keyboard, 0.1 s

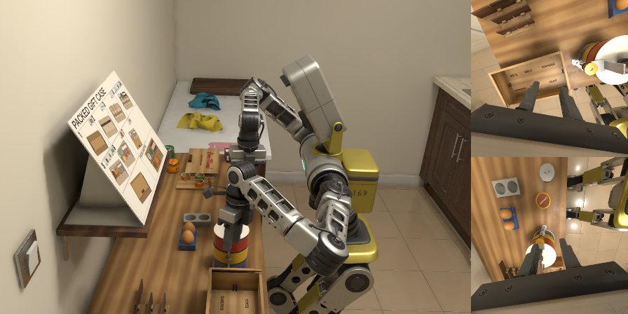R 54 725 1319, -3 100 -2, 99 3 17, 40. L 14 769 1050, -10 99 -5, 49 9 87, 41. Base. Camera 981, 1 43 90, 100 -3 0

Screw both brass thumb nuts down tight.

R> d10 r7 w9 q2 j1 L> r1 s16 e1 j1
